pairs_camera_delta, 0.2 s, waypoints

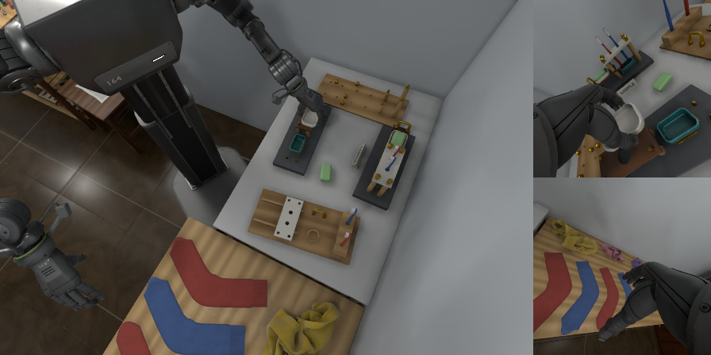R -379 214 640, 8 39 92, 54 76 -37, 81, tips 13 -10 103, 18 89 104, 3 90 105, -11 90 102, -24 88 86. L 145 -198 992, 7 40 91, -92 -33 22, 48, tips 13 -10 105, 20 -70 106, 6 -70 106, -8 -35 48, -18 -34 43. Base. Camera 978, -8 -39 -92

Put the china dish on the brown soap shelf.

R: position x=+0 y=+1 z=+0 rotation rx=-0.1 ry=+0.0 rz=+0.0 | L: position x=+4 y=-33 z=+47 rotation rx=+0.6 ry=+0.2 rz=+0.3 grip=-15 thumb thumb_x=+1 thumb_y=-12 thumb_z=-2 index index_x=+0 index_y=+5 index_z=+0 middle middle_x=+0 middle_y=+7 middle_z=-1 ring ring_x=+0 ring_y=+0 ring_z=+0 little little_x=+0 little_y=-1 little_z=-1 | base forward=+0 left=+0 turn_left=+0.0
